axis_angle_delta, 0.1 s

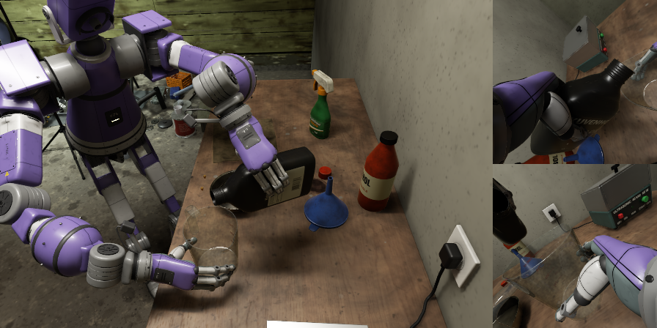R 639 -39 60, -14 88 -45, 99 16 0, 96, tips 15 -14 122, 21 109 122, 4 105 125, -13 103 122. L 672 105 223, 7 33 -94, -96 27 3, 51, tips 15 -12 124, 20 -78 125, 4 -78 126, -13 -78 122. Camera 1058 -225 706, -61 45 -65, 63 77 -6

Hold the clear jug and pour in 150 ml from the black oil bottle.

right position: 0.0 0.0 0.0; gripper: 9.1; thumb: -0.1 0.4 0.1; index: 0.0 -0.2 0.1; middle: 0.0 -0.5 0.1; ring: 0.0 0.1 0.0
left position: 0.0 0.0 0.1; rotation: 0.94 -0.33 0.05 0.1; gripper: 3.6; thumb: 0.1 -3.2 -0.7; index: 0.0 1.9 -0.4; middle: 0.0 1.1 -0.3; ring: 0.0 0.3 -0.1
